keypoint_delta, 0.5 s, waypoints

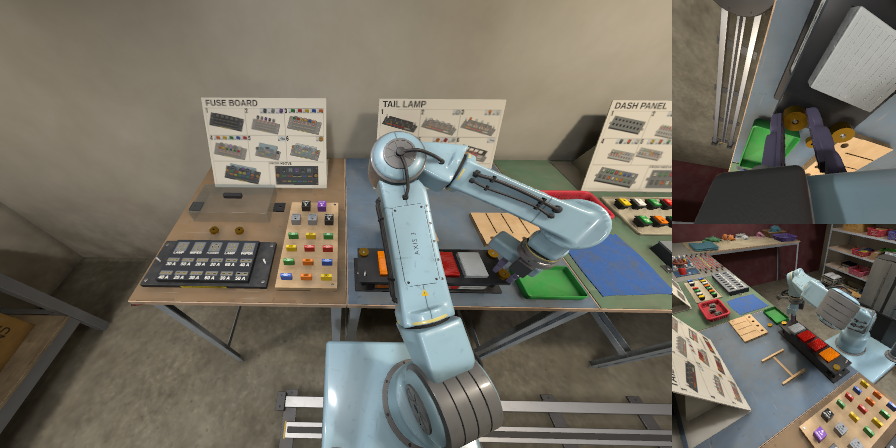R 415 501 269, -1 100 0, -57 -1 82, 23. Base. Camera 575, 0 76 66, 100 0 0

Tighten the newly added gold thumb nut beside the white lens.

R491501497466500503535500499 B500499500
